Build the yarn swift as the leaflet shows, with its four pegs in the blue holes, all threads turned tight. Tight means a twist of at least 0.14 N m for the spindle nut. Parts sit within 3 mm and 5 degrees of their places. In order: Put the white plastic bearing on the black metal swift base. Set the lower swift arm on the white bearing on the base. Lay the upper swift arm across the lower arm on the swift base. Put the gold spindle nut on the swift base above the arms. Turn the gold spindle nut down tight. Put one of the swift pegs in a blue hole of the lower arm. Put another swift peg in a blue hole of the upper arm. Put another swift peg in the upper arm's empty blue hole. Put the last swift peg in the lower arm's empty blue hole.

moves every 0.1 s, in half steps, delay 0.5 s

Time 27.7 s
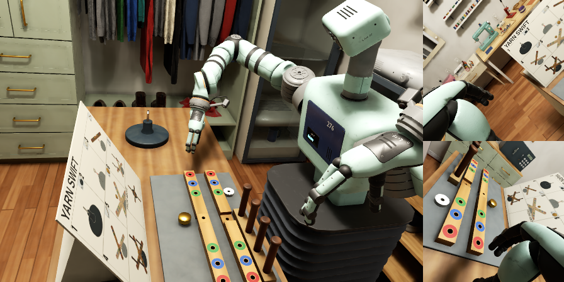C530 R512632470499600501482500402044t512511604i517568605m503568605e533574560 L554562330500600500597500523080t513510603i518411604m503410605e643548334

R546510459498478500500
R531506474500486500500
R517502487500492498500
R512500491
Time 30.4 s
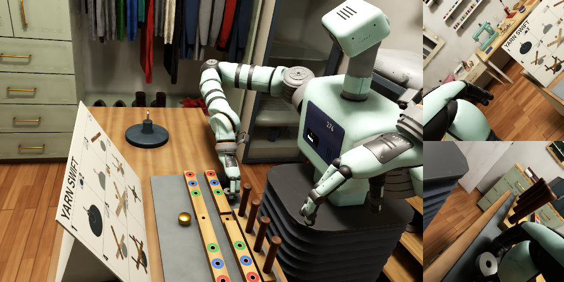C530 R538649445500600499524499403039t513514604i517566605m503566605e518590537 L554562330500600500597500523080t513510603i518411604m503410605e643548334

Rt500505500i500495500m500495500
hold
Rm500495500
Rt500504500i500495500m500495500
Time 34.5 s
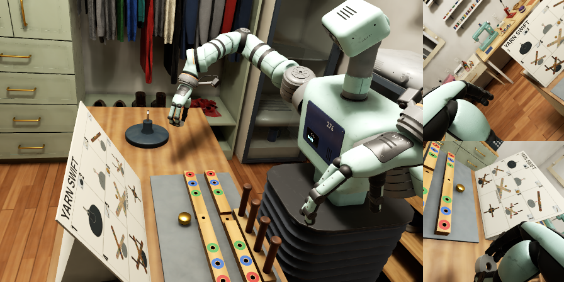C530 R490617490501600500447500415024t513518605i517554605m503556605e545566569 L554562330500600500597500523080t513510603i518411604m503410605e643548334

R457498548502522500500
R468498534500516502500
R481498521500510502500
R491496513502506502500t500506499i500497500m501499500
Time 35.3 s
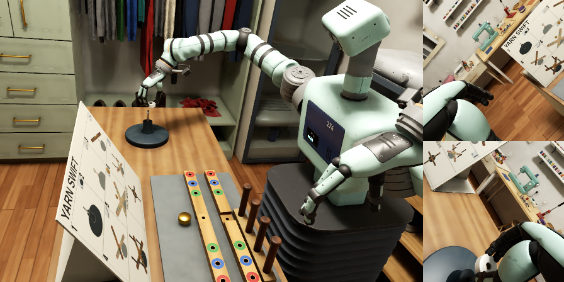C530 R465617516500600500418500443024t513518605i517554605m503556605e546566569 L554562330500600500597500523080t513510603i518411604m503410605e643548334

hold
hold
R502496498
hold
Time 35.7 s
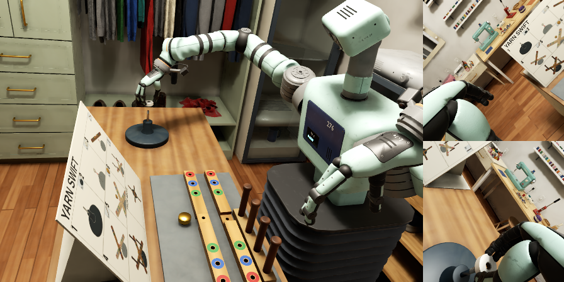C530 R464617517500600501417500445024t513518605i518555606m504556605e545566569 L554562330500600500597500523080t513510603i518411604m503410605e643548334

hold
hold
R504512500
R504528498
R502526500
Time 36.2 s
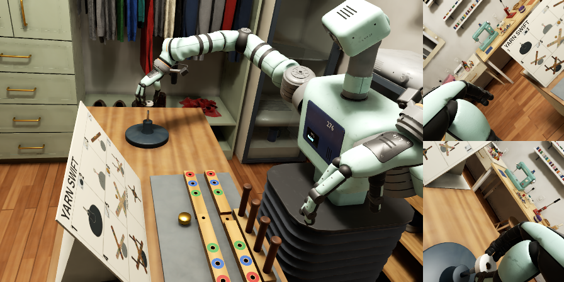C530 R464617517500600501417500445024t513518605i518555605m504556605e545566569 L554562330500600500597500523080t513510603i518411604m503410605e643548334

R502518500
R502516500
R502520500
R504528502
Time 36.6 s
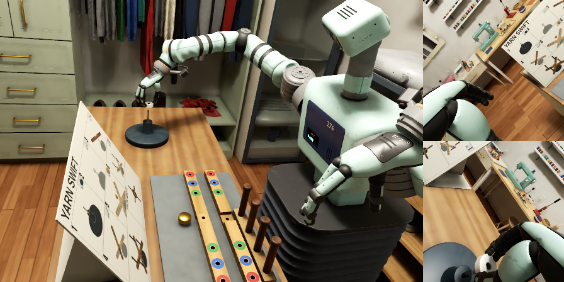C530 R465620517500600501417500445024t513518605i518555605m504556605e545567569 L554562330500600500597500523080t513510603i518411604m503410605e643548334

R502532500
R502534500
R502528500
R504516502
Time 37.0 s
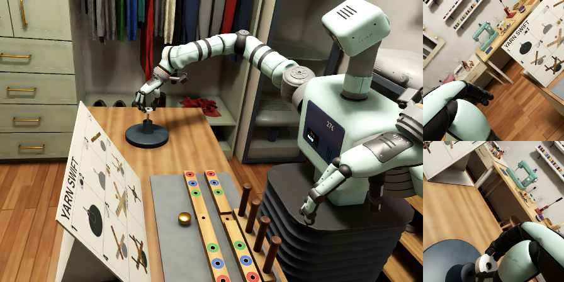C530 R464625517500600501417500445024t512519605i518555605m504556605e544568569 L554562330500600500597500523080t513510603i518411604m503410605e643548334

hold
hold
Rt501505499i500497499
Rt500502500i500499500m500499500
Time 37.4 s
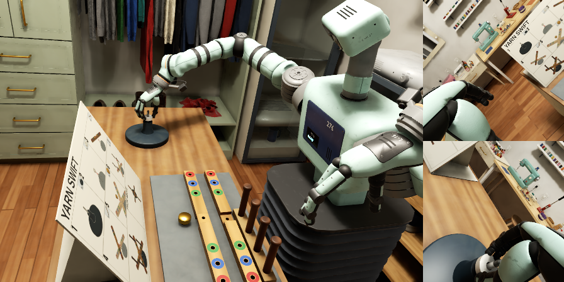C530 R464633517500600501417500445024t512519605i518555605m504557605e543571569 L554562330500600500597500523080t513510603i518411604m503410605e643548334

R502496500t500499500i500501500m500501500
Rt500498500i500501500m500501500
Rt500498500i500502500m500502500
Rt500497500i500503500m500503500
Rt500495500i500507500m500506500
Rt501496500i500508500m500507500
hold
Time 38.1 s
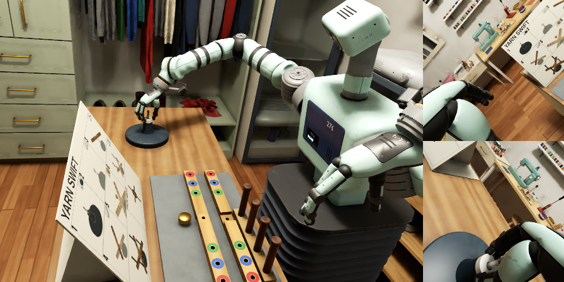C530 R465634517500600501417500445027t512517605i518556605m504558606e543571569 L554562330500600500597500523080t513510603i518411604m503410605e643548334

R502488502
R502470502
R504448498
R507430490498502500500
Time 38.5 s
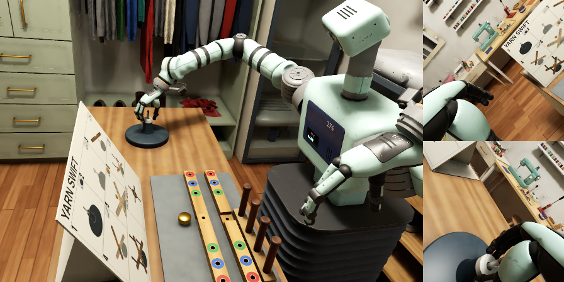C530 R465634517500600501417500445036t512513605i518562605m504563606e543571569 L554562330500600500597500523080t513510603i518411604m503410605e643548334

R516434467498504500500
R531464434500506500500
R539488412500508500500e477490479
R543498404500508500500e468492472
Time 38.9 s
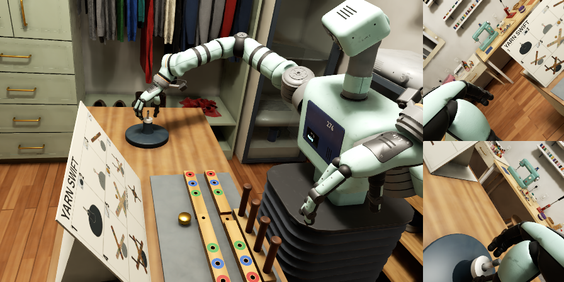C530 R465628517500600501417500445040t512513605i518565605m504566606e544569569 L554562330500600500597500523080t513510603i518411604m503410605e643548334

R547500405500508500500
R551506411500508498500
R558510415498510498500
R562512417498510500500
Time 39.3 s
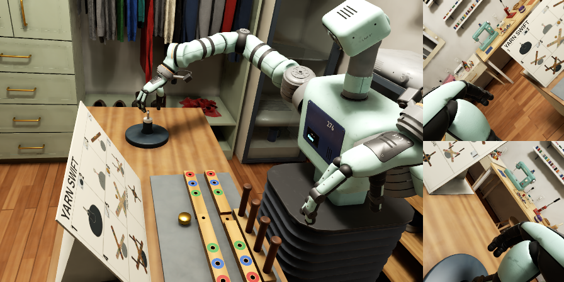C530 R470619504500600500414500448040t513513605i518565605m504566606e542566567 L554562330500600500597500523080t513510603i518411604m503410605e643548334

R564516420500508500500
R568518424500508500500
R570520426498510500500
R570522428498510498500e456504426
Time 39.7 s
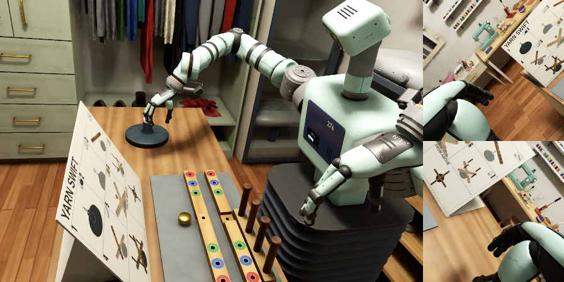C530 R481621483500600500411500454040t513513605i518565605m504566606e535566560 L554562330500600500597500523080t513510603i518411604m503410605e643548334

R570524428500508498500e457498414
R570522428500508500500e461502404
R572520428498508500500
R572524430498508500500
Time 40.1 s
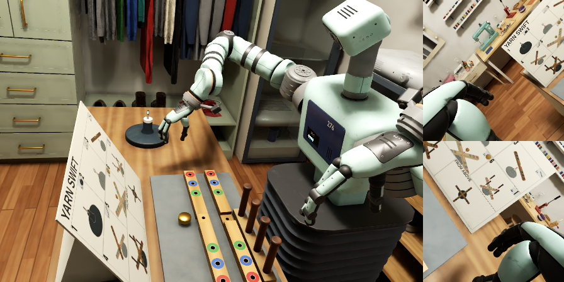C530 R496625465499600500408499461040t513513605i518565605m504566606e525567548 L554562330500600500597500523080t513510603i518411604m503410605e643548334

R570522430500510500500
R568522430500510498500
R565520436498508498500
R555516447498506500500
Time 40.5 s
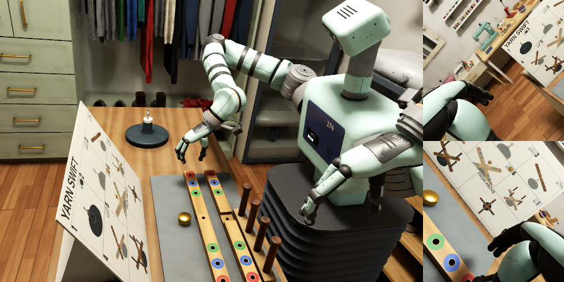C530 R511631449500600500406500466040t513513605i518565605m504566606e516567527 L554562330500600500597500523080t513510603i518411604m503410605e643548334

R540510462498504500500
R527506477
R515502489500502500500
hold
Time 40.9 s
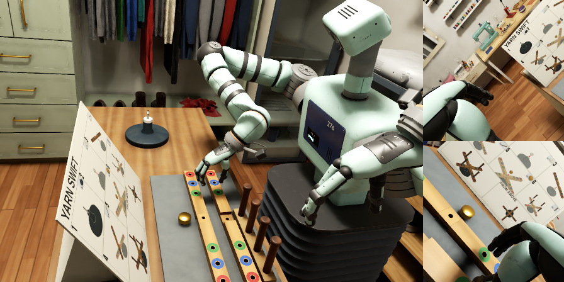C530 R526637433500600500404500473040t513513605i518565605m504566606e515568501 L554562329500600500597500523080t513510603i518411604m503410605e643548334

hold
hold
hold
hold
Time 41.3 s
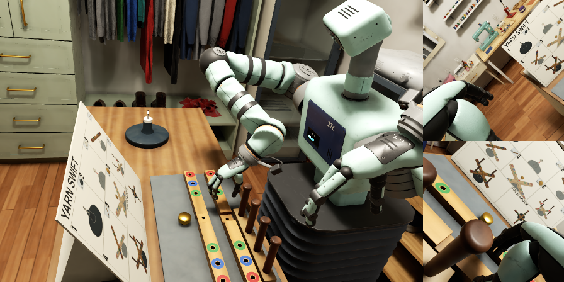C530 R532639426500600500403500476040t513513605i518565605m504566606e517568490 L554562330500600500597500523080t513510603i518411604m503410605e643548334

R500496504
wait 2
R502518504
R502540504
R500542504
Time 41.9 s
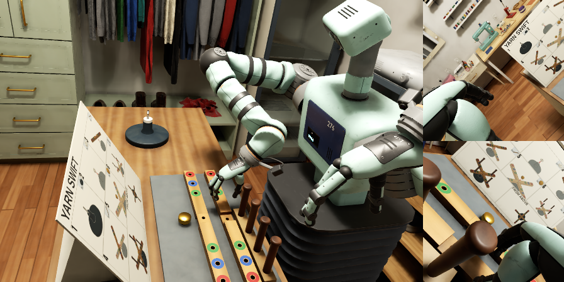C530 R532639426500600500403500476040t513513605i518565605m504566606e517567490 L554562330500600500597500523080t513510603i518411604m503410605e643548334

R500534502
R500520502
hold
hold
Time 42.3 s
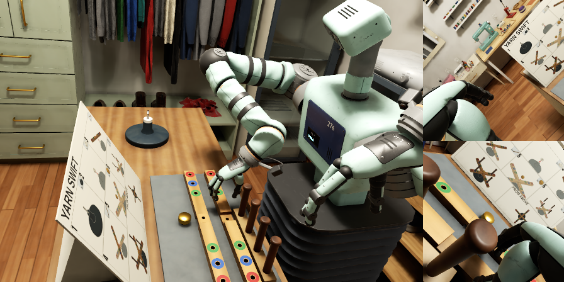C530 R532642427500600500403500476040t513513605i518565605m504566606e516571489 L554562330500600500597500523080t513510603i518411604m503410605e643548334

hold
Rt500507500i500495500m500494500
hold
Rt500507500i500495500
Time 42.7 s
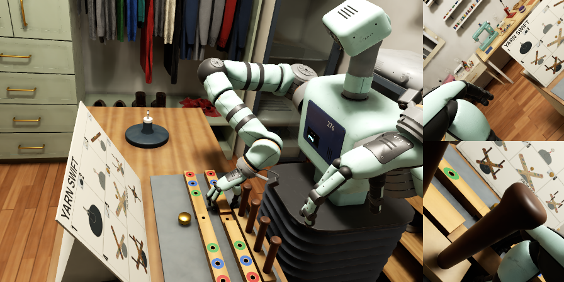C530 R532649427500600500403500476040t513513605i518565605m504566606e516575489 L554562329500600500597500523080t513510603i518411604m503410605e643548334

Rt500506500i500494500m500494500
Rt500501500i500499500m500499500
Rt500505499i500497499m500498499
Rt501510497i500495498m500497498
Rt501512497i500493498m500496498
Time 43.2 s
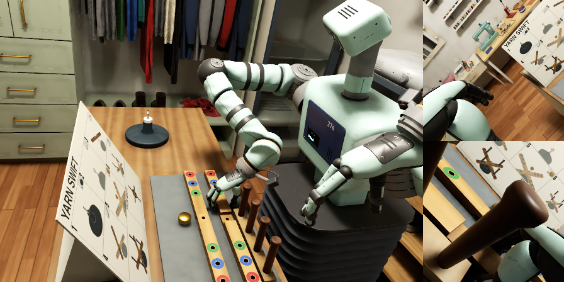C530 R532649427500600500403500476031t513518605i518562605m504561606e516575489 L554562330500600500597500523080t513510603i518411604m503410605e643548334

hold
Ri499493499m500495499
R502496506
R499496516
R494496530
R490496543
R491496549
R492498542
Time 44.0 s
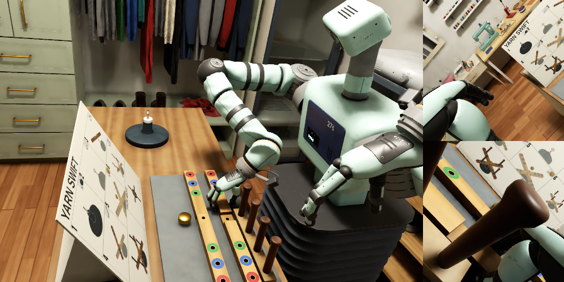C530 R532649427500600500403500476027t513520604i518560605m504560605e516575489 L554562330500600500597500523080t513510603i518411604m503410605e643548334

R496498530t500509498i500495499m500497499
R497496516t500503500i500498500m500499500
Rt500499500i500501500m500501500
Rt500499500i500501500m500501500
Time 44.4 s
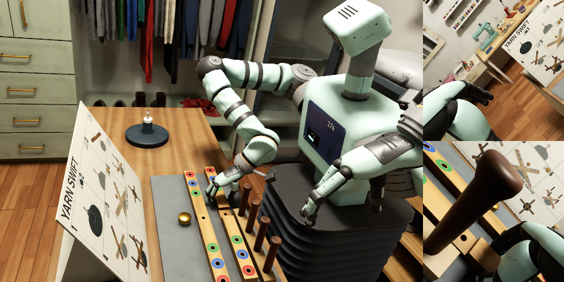C530 R530649434500600500403500475027t513520604i517560605m504560605e514574497 L554562330500600500597500523080t513510603i518411604m503410605e643548334

Rt500498500i500502500m500502500
Rt500498500i500503500m500503500
R502498500t500495500i500505500m500505500
R505500490t500496500i500504500
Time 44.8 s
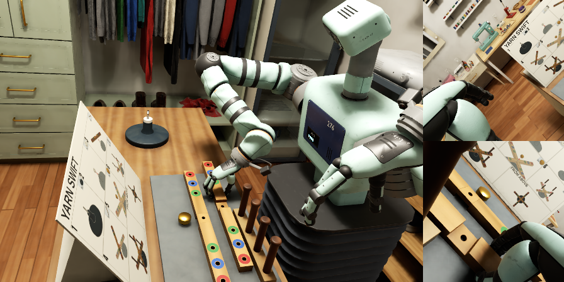C530 R529649439500600500403500475029t513519605i517560605m504560606e514574501 L554562330500600500597500523080t513510603i518411604m503410605e643548334

R509500477i500502500
R512500463
R514500455
R512500461
R509500474
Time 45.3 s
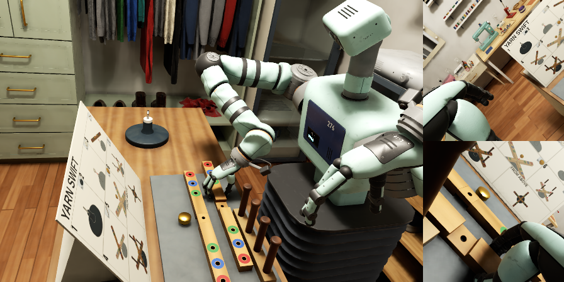C530 R529649438500600500403500476037t513515605i517564605m504564606e514574499 L554562330500600500597500523080t513510603i518411604m503410605e643548334

R505500488
Ri501500500
hold
Rt501500500
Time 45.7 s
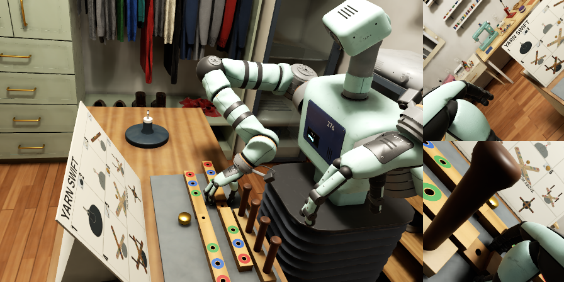C530 R531649430500600501403500476040t512513605i517566605m504566605e516575490 L554562329500600500597500523080t513510603i518411604m503410605e643548334

Rt501504500i500497500m500497500
Rt501505500i500495500m500495500
R500502502
Rt501505500i500494500m500495500
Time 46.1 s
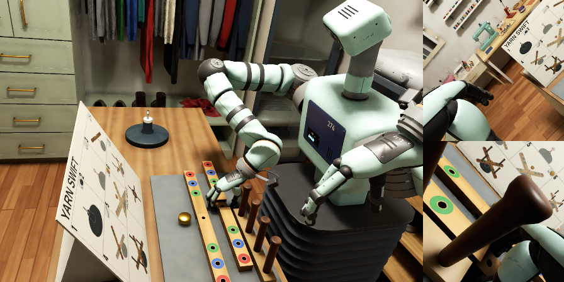C530 R532649427500600500403500476040t512513605i518566605m504566605e516575488 L554562330500600500597500523080t513510603i518411604m503410605e643548334

Rt501505500i500494500m500495500
Rt500505500i500494500m500499500
Rt500506500i500493500m500501500
R502502504t500501500i500493500
R502502504t500503499i500497499m500499499
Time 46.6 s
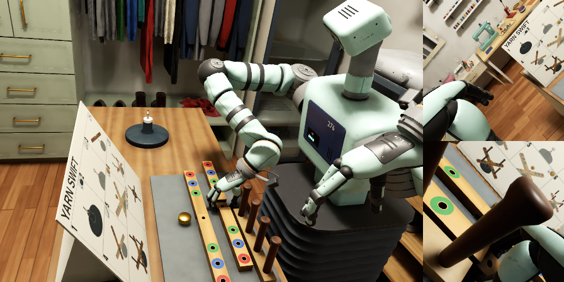C530 R532649427500600500403500476034t512515605i518562606m504562605e516575488 L554562330500600500597500523080t513510603i518411604m503410605e643548334

R502502504500500498500t501508498i500493498m500496499
Rt501515497i499489497m500494499
Rt502518495i499486496m500494498e498516504
Re495540514
Rm500494498e493562522
Re495572524
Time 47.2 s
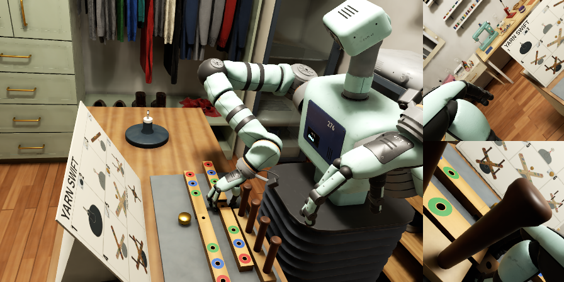C530 R532649427499600500403499476030t512517605i518559606m504560605e516575489 L554562330500600500597500523080t513510603i518411604m503410605e643548334

R502494504e499560520
R502476504e499518512
R501452510e497476510
R497436524
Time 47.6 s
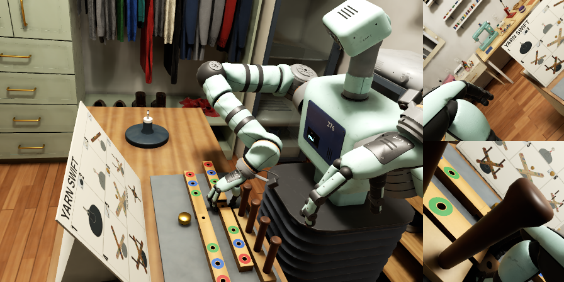C530 R532649426500600500403500476027t513519604i517558606m504559605e515582491 L554562329500600500597500523080t513510603i518411604m503410605e643548334

R490430545
R484436571
R479442587
R477444593e506468608
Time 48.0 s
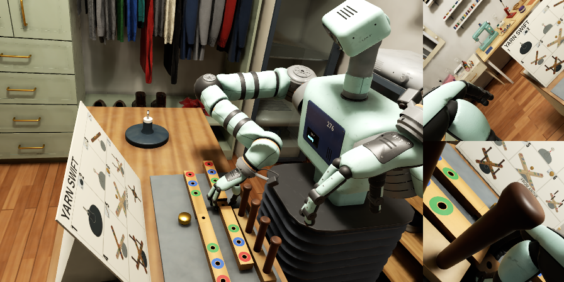C530 R532646427501600500403500476027t513519604i517558606m503558605e514587495 L554562330500600500597500523080t513510603i518411604m503410605e643548334

R481448587e514478603
R485462565e516484577
R488474545e513496559
R492480534t501517496e506564542
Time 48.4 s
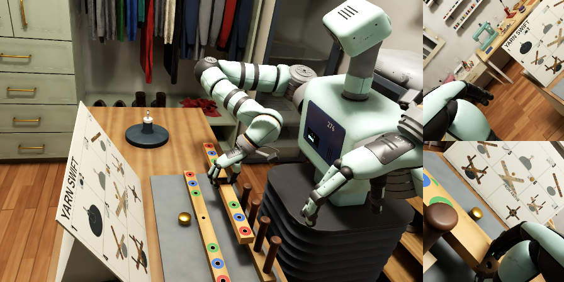C530 R529632438500600499403500476027t513519604i517558606m503558605e513575510 L554562329500600500597500523080t513510603i518411604m503410605e643548334

R492482536504502500500e505654524
R484480541e518690505
R465478556498500502500e539650526
R448478573e547590560
